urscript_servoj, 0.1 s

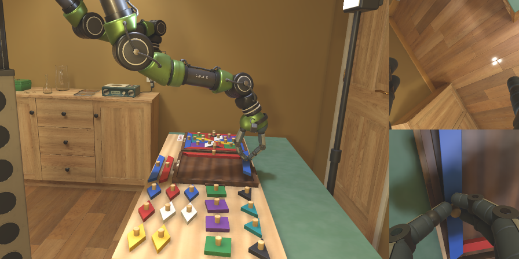R joints 26 14 67 -17 -50 -149, 525 -454 71, -7 9 -99, -65 76 11, 3, tips 0 -11 145, 12 5 145, -12 12 147. L joints 0 37 62 0 -110 0, 727 220 256, 48 0 -88, -88 0 -48, 126, tips 0 75 145, 12 -74 147, -12 -74 147. Torso joints 831. Base. Camera -350 -1049 427, 70 67 -25, 70 -71 4
servoj([0.4494, 0.2394, 1.1607, -0.2926, -0.8706, -2.5976]) # right
rq_move(249) # right
set_thumb([0.000, -0.011, 0.145]) # right
set_index([0.012, 0.005, 0.145]) # right
set_middle([-0.012, 0.012, 0.147]) # right
servoj([0.0002, 0.6416, 1.0744, 0.0004, -1.9134, -0.0005]) # left
rq_move(0) # left
set_thumb([0.000, 0.075, 0.145]) # left
set_index([0.012, -0.074, 0.147]) # left
set_middle([-0.012, -0.074, 0.147]) # left
set_torso([0.831])
set_base([0.000, 0.000, 0.0000])

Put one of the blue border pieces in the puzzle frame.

servoj([0.4485, 0.2412, 1.1486, -0.2995, -0.8585, -2.5905]) # right
rq_move(255) # right
set_thumb([0.000, -0.008, 0.143]) # right
set_index([0.012, 0.006, 0.145]) # right
set_middle([-0.012, 0.006, 0.144]) # right
set_base([0.000, 0.000, 0.0001])
